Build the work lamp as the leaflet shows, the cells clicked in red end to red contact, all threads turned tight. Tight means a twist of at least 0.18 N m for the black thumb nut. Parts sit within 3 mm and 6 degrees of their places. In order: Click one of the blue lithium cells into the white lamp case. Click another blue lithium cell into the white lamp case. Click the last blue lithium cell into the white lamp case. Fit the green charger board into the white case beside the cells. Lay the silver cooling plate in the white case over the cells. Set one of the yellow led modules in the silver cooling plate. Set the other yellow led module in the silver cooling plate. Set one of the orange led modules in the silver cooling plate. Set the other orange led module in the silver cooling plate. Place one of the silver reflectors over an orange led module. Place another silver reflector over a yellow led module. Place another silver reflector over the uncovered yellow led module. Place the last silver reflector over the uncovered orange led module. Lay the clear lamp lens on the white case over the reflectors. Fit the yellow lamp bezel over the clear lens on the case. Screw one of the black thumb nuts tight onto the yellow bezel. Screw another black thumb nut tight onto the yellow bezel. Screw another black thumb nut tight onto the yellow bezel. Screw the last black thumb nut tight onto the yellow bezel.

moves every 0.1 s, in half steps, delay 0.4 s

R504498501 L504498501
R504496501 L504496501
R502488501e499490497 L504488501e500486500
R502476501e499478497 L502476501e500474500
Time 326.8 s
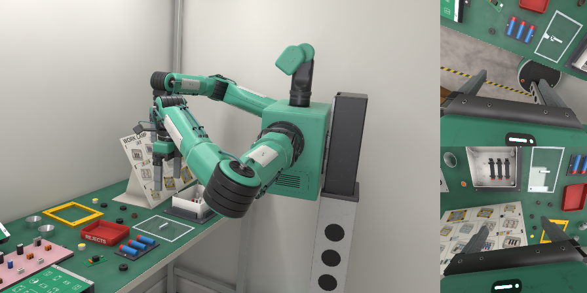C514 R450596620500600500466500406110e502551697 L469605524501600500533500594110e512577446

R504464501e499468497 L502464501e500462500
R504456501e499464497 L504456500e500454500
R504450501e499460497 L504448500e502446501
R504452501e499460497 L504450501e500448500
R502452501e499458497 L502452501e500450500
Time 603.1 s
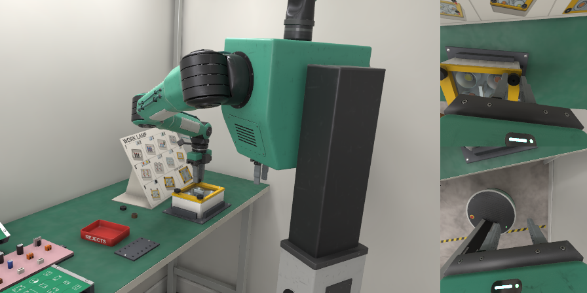C514 R544623592500600500550500587056e624556638 L488644643501600500566500575025e447558564

L501498498500612500500
L501498498500612500500e505494504
L501498498500612500500
L501498498500612500500
L501498498503612499500e503496503
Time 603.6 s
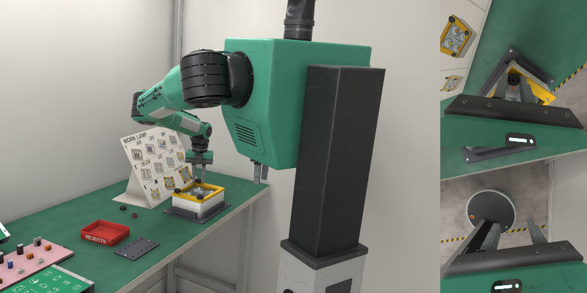C514 R544623592500600500550500587056e624556638 L488644643501600500596499473025e447556565

L501498498503612499500
L501498498502612501500
L501498498502612501500e505498504
L501498496502612501500
L501498496502612501500
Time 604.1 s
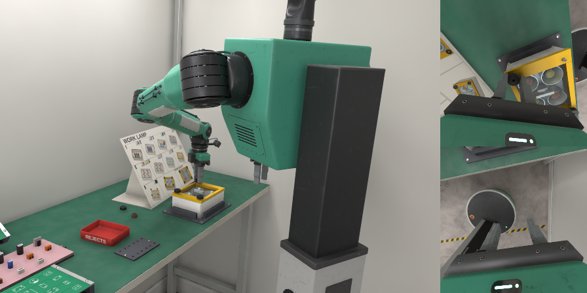C514 R544623592500600500550500587056e624556638 L488644643501600500537499407025e447555566

L501498498502612501500e505498504
L501498498502612501500
L499498497502612501500
L499498497500612500500e504498501
L499498497500612500500
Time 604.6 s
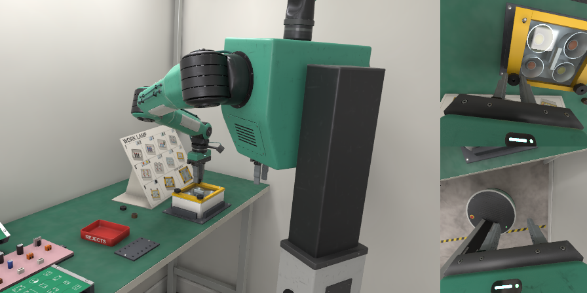C514 R544623592500600500550500587056e624556638 L488644643501600499432500426025e447553566

L499498497500602500500
L499498497501566498500
hold
L499498497500504500500
hold
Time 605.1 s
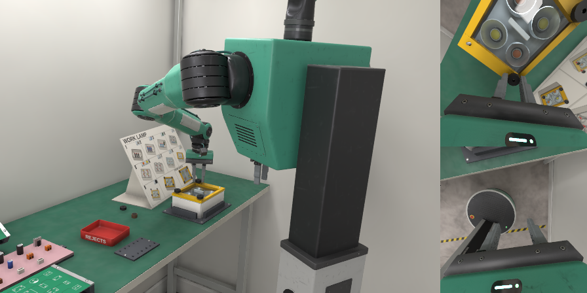C514 R544623592500600500550500587056e624556638 L488644643501600500400501509025e447553567

L499498497501492498510e503496503
L499498497501454498509e503496503
L499498497500414500500
L500498496500392500500
L500498496500388500500e504506500
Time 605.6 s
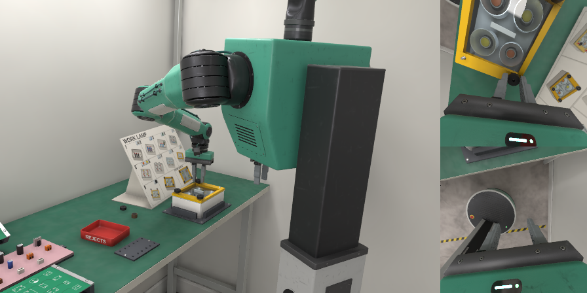C514 R544623592500600500550500587056e624556638 L488644643501600500404501526026e447552567

L500496496500388500500
L501496498500388500500
L501500498500388500500e506510500
L499500497500388500500
L499498497501388498500e504504501
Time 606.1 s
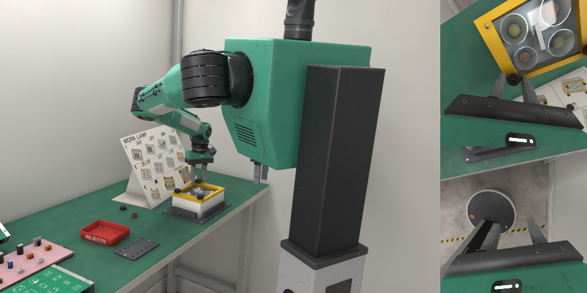C514 R544623592500600500550500587056e624556638 L488644643501600500420501440034e447553566

L500496496501388498500
L500496496500388500500
L500498496498390499500e506506502
L499498497500390500500
L500496500500388500500
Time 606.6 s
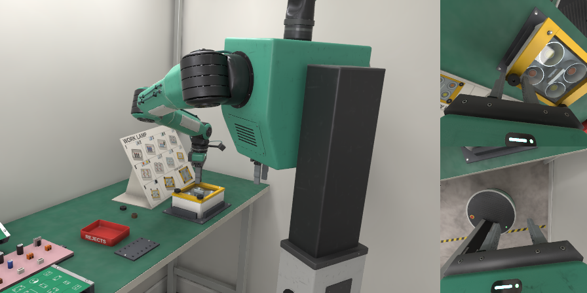C514 R544623592500600500550500587056e624556638 L488644643501600500510500401034e446554566

L501498498500388500500e505508498
L500498496501388498500
L500498496501388498500e504508501
L500500496498388499500
L501498498500388500500e506506500
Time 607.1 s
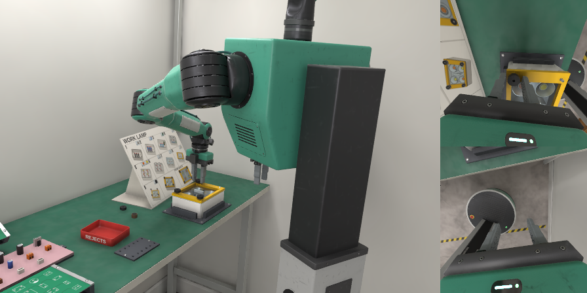C514 R544623592500600500550500587056e624556638 L488644643501600500590499456034e447556565

L499498497500388500500
L499496497500388500500
L500498496501386498500e504508501
L499498497500388500500
L499498497500388500500
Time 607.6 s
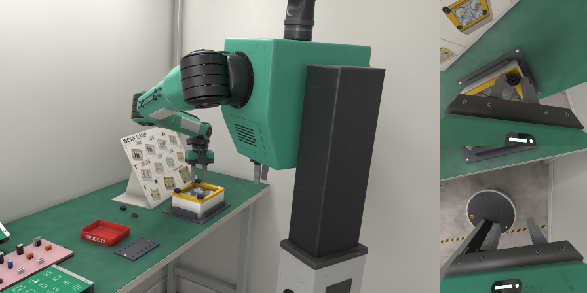C514 R544623592500600500550500587056e624556638 L488644643501600500584499554034e447557565

L501498498500388500500e507512498
L499498497500388500500
L499496497500388500500e504508500
L500498496501396498500
L499498497501432498500
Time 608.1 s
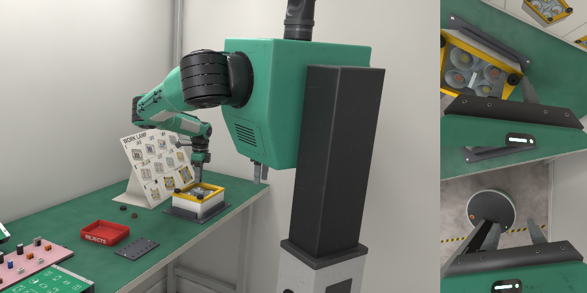C514 R544623592500600500550500587056e624556638 L488644643501600500498500600034e447560564

L499498497500474500500
hold
L501498496
L501498496500508500466
L499498497502546501500
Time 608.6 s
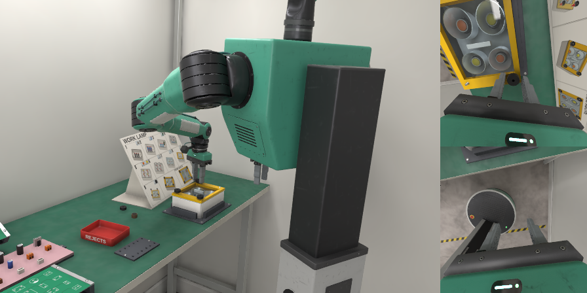C514 R544623592500600500550500587056e624556638 L488644643502600500433501574034e447562563

L499498497502588501500e504490506
L499498497502610501500
L499498497500614500500
L499498497502616501500e503490508
L499498497502614501500
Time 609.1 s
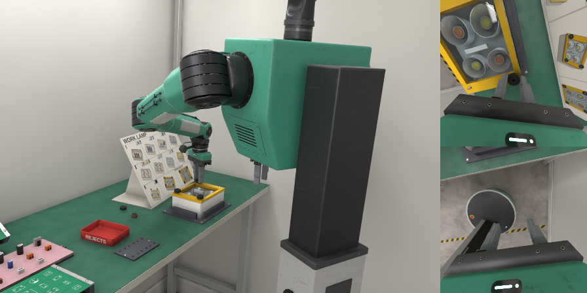C514 R544623592500600500550500587056e624556638 L488644643501600500460501592025e447561563

L499498497502614501500
L499498497502614501500e502492505
L499498497502614501500
L499498497502614501500
L499498497502614501500e504494506
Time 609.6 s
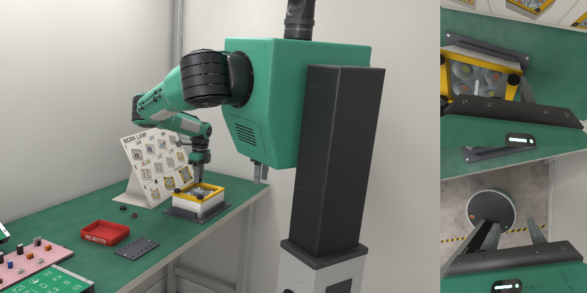C514 R544623592500600500550500587056e624556638 L488644643501600500550500586025e447558564

L501498498501614498500
L501498498500616500500
L501498498502614501500e503494503
L501498498501614498500
L501498498500614500500
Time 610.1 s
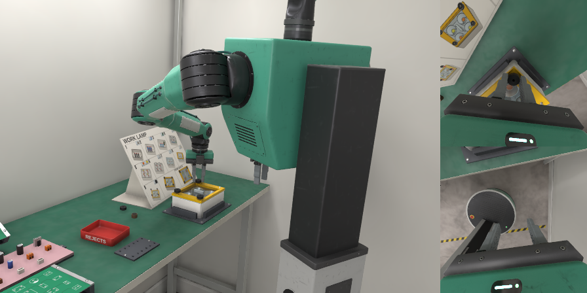C514 R544623592500600500550500587056e624556638 L488644643501600500599499490025e447556565

L501498498500614500500e507496505
L501498498500614500500
L501498498502614501500
L501498498502610501500e505500504
L501498498502596501500
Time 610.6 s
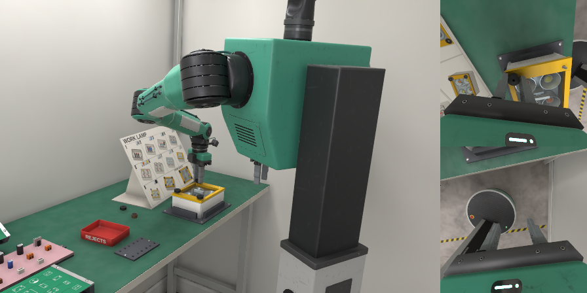C514 R544623592500600500550500587056e624556638 L488644643501600500542499409025e447555566

L501498498502582501500
L501498498501574498500e505496504
L501498496501572498500
L501498496502572501500
L501498498502570501500
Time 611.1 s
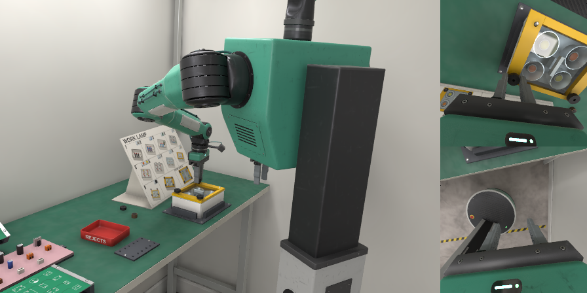C514 R544623592500600500550500587056e624556638 L488644643501600500453500412025e447554566

L499498497500476500500e506504502
hold
hold
hold
hold
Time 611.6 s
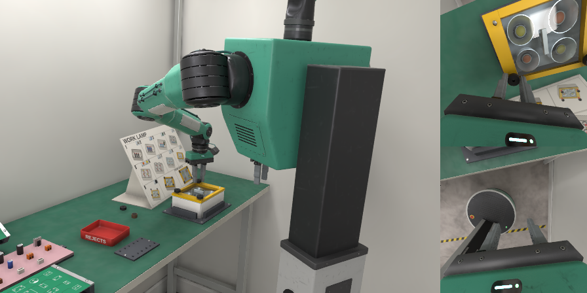C514 R544623592500600500550500587056e624556638 L488644643501600500422500437024e447553566

L499498497501516498500
L499498497501532498500
L499498497500526500500
hold
hold
L499498497500502500510
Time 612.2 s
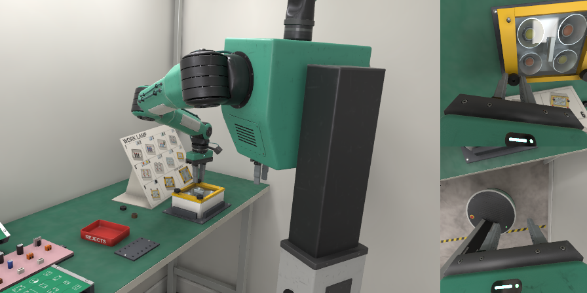C514 R544623592500600500550500587056e624556638 L488644643501600499425501434024e447553566

hold
hold
hold
L499494497
L500474496
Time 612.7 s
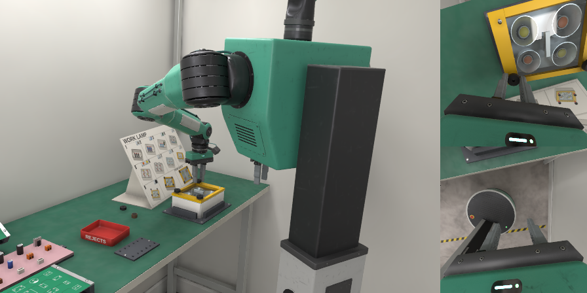C514 R544623592500600500550500587056e624556638 L488644643501600499420501440034e447553566

L493458491500496500500
L462464464500476500500e448472478
L433482435500458500508e419476454
L412498417500448500500e406486434
L407508413501444498500e410492427
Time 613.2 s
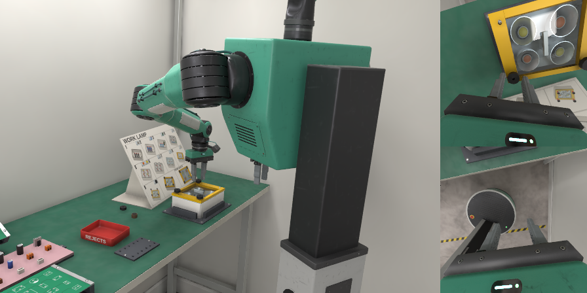C514 R544623592500600500550500587056e624556638 L488640642501600499420500439034e445551566

L407514413500442500500
L411514414500442500500
L411518414498444499500
L409520413498444499500e440502417
L408520417498442499500e446498417
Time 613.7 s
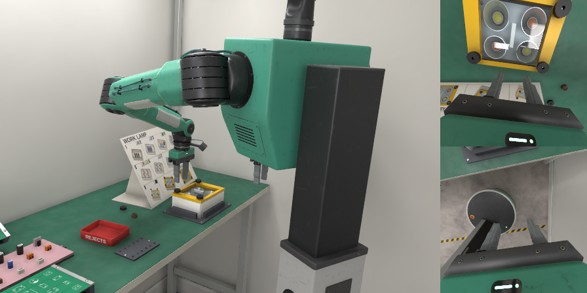C514 R544623592500600500550500587056e624556638 L469639625501600500451501413042e426547553

L406520421500442500500e453502417
L404524426500440500500e460504420
L404526437500438500500
L407530464497438501500
L413534497497440501500
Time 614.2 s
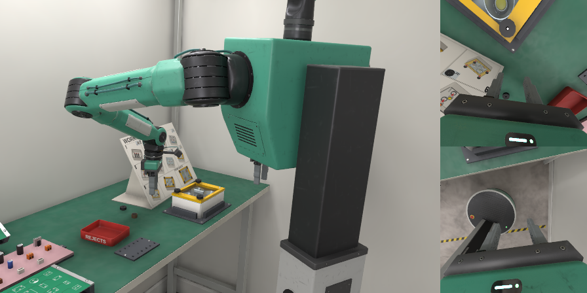C514 R544623592500600500550500587056e624556638 L442645601502600500507500400042e406547526

L433532541500444500500
L457526573500452500500
L486514576502470501500
L508502557501486503500e532510557
L513496528
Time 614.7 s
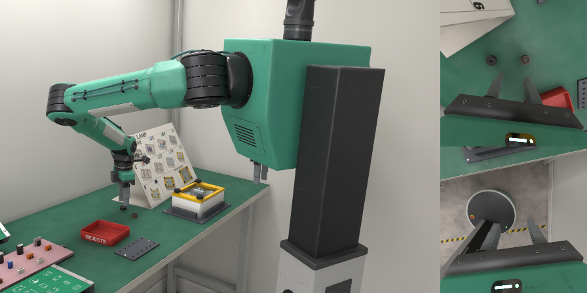C514 R544623592500600500550500587056e624556638 L419654596502600500559499419042e403551517

hold
L502496501500500500500
hold
hold
L501498498
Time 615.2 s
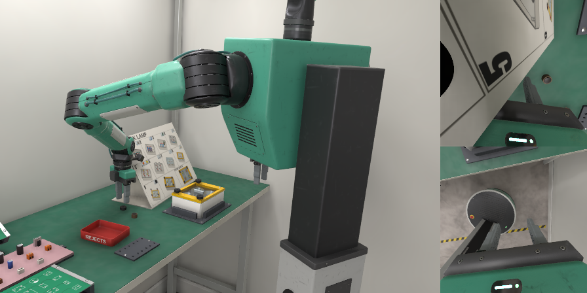C514 R544623592500600500550500587056e624556638 L418656609501600500570499429042e409554528

hold
hold
L503498499
hold
hold
hold
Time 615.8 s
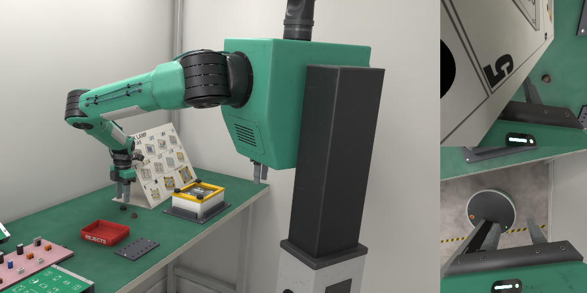C514 R544623592500600500550500587056e624556638 L418656609501600500570499429042e409554528

L501514496502498501500
L503532493
L505540493
L503536497
L501520498
hold
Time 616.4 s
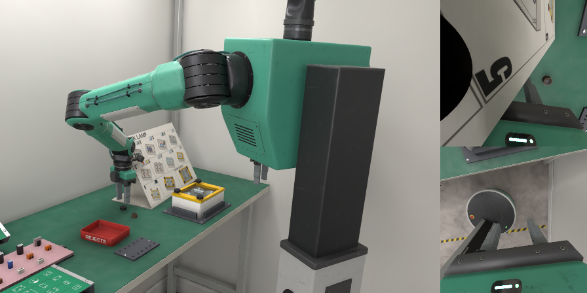C514 R544623592500600500550500587056e624556638 L418659608501600500571500429042e410556528

hold
L501498498500500500460
L501498498500500500460
L503498499500500500460
hold
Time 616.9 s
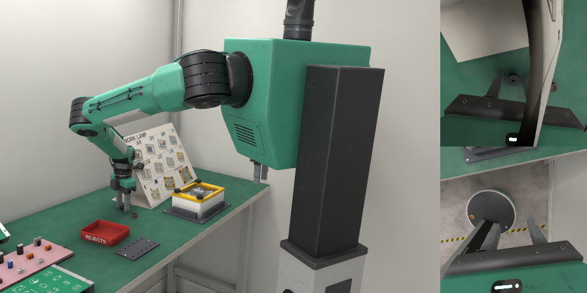C514 R544623592500600500550500587056e624556638 L418664608501600500571500429042e411559529

hold
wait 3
L501478498500496500500
L502458494500490500500
L508458486500470500500
L516470476500450500500e484478485
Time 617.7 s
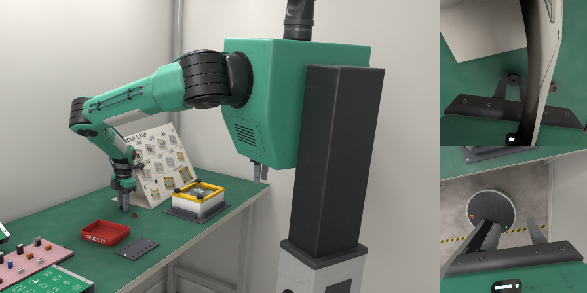C514 R544623592500600500550500587056e624556638 L419664608501600500571499429024e411559529

L526474476500440500500
L538470480500436500500
L556464489498434499500
L571458500498434499500
L586454510500434500500
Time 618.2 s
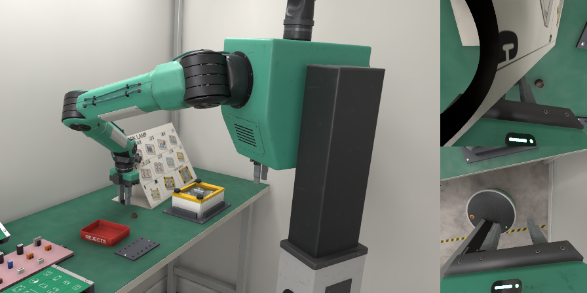C514 R544623592500600500550500587056e624556638 L421656605501600501589500455024e407553524

L593454519500434500500e516490536
L604454531500434500500e527492553
L610454543500434500500e538500564
L616460549500436500500e548508570
L617468552501438498500e557510575
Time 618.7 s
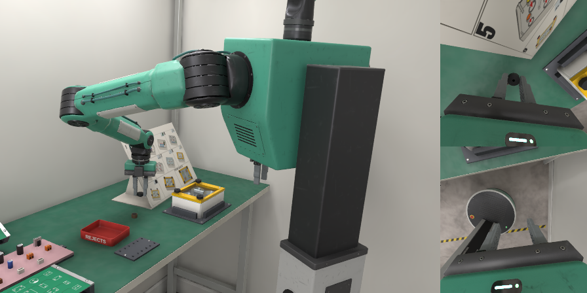C514 R544623592500600500550500587056e624556638 L440645606500600500599500514024e407551527

L619480552501438498500e567516577
L619490552500440500500e574520574
L621498547500442500500e583524573
L621500542502444501500e586524565
L620496533502448501500e587522559
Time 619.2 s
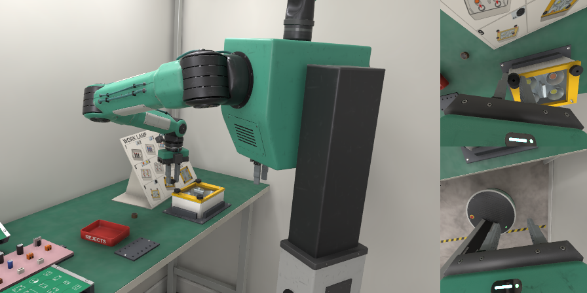C514 R544623592500600500550500587056e624556638 L470636619501600499575500566024e420552545

L615494525502454501500e580518548
L590492511503466499500e561510536
L564490501503478499500e541506522
L529492496
L508496495
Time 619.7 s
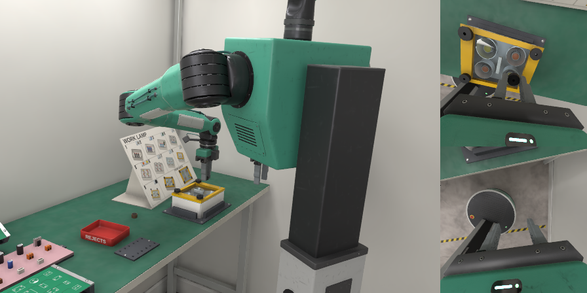C514 R544623592500600500550500587056e624556638 L502636629500600499536501593024e442557562

hold
hold
L501514496498500499500
L502530494
L500536494
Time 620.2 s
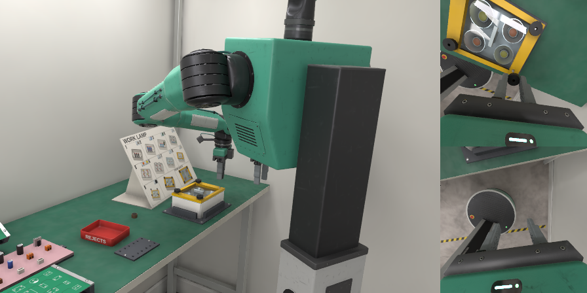C514 R544623592500600500550500587056e624556638 L510635630500600500526500596024e447558564

L497530497
L499522497
L499518497
hold
L500502496
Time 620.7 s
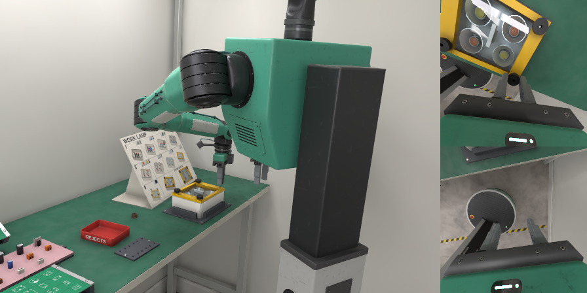C514 R544623592500600500550500587056e624556638 L511641629501600499526501596024e449562564

hold
hold
L499502497500546500500
L500502496500592500500e503484510
L499502497500614500500
L499502497500614500500
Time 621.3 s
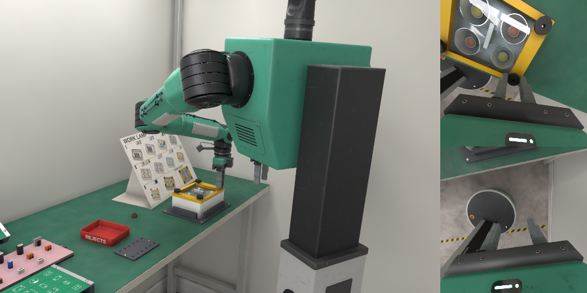C514 R544623592500600500550500587056e624556638 L511643629501600499526501596024e449563563

L499502497500616500500e503484508
L499502497500616500500
L499504497500616500500e503484508
L499504497498616499500
L499504497498616499500
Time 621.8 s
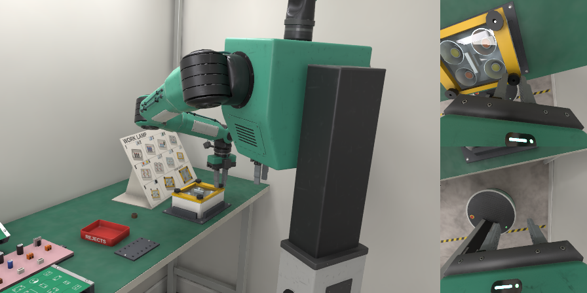C514 R544623592500600500550500587056e624556638 L511644629500600499593500536024e449559565

L499502497500616500500e504490506
L499502497501616498500
L499502497498614499500e504488506
L501504496500614500500
L501504496500616500500
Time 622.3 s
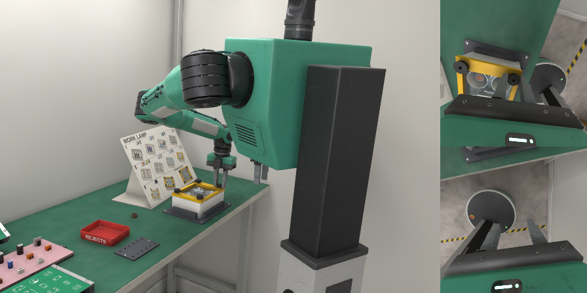C514 R544623592500600500550500587056e624556638 L510644629500600499578500437024e449555567

L501504496498616499500e507492505
L501504496498616499500
L501504496498616499500
L501504496498616499500e507494505
L500502496498616499500
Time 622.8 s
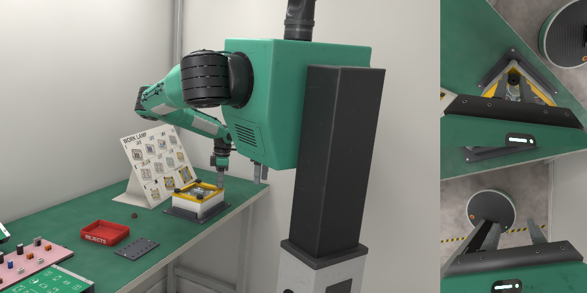C514 R544623592500600500550500587056e624556638 L510644629500600499486500401024e450552568

L500502496500616500500
L500504496500616500500e507496505
L500504496498616499500
L500504496500616500500
L500504496500608500500e507498505
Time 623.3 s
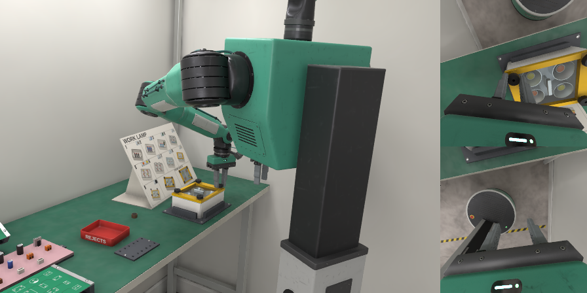C514 R544623592500600500550500587056e624556638 L510644629501600500407500463024e450550569

L500504496500568500500
L500504496500528500500
hold
hold
L499498497
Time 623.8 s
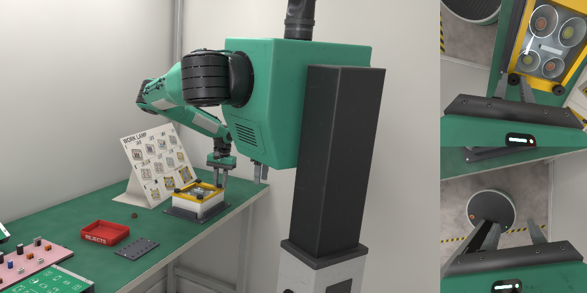C514 R544623592500600500550500587056e624556638 L511644629501600500413501550024e451547570

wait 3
L499500497500454500510
L500502496500408500500e503510499
L500502496500388500500
L501500498500388500500
L501498498500388500500e503508499
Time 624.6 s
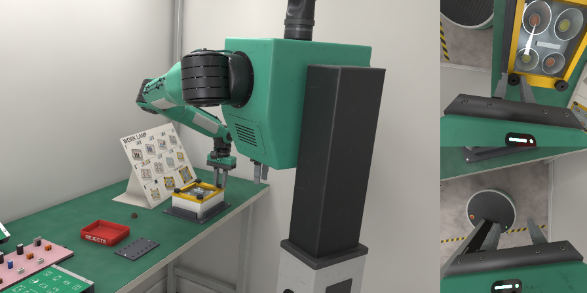C514 R544623592500600500550500587056e624556638 L511644629501600499409501542033e451548570

L499496497500386500500
L500498496499386502500
L500500496499386502500e504508500
L501498498502386501500
L500496500502388501500
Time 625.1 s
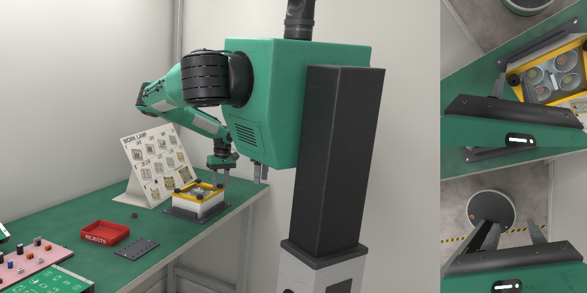C514 R544623592500600500550500587056e624556638 L511644629501600499417500444034e450550569

L500498496500388500500e500512496
L499498497500386500500
L499498497500386500500e501510496
L499498497500386500500
L499498497500386500500
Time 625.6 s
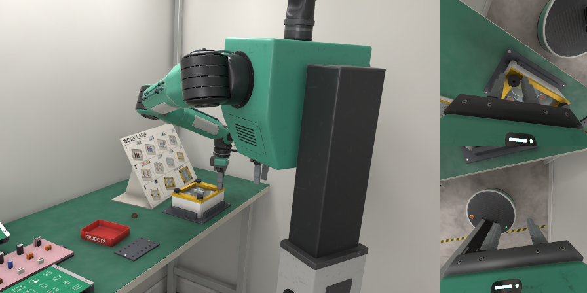C514 R544623592500600500550500587056e624556638 L511644629500600499506499400034e450552568

L500498496500386500500e501510498
L499498497502388501500
L499498497502388501500
L499498497500386500500
L499498497500386500500e502516494
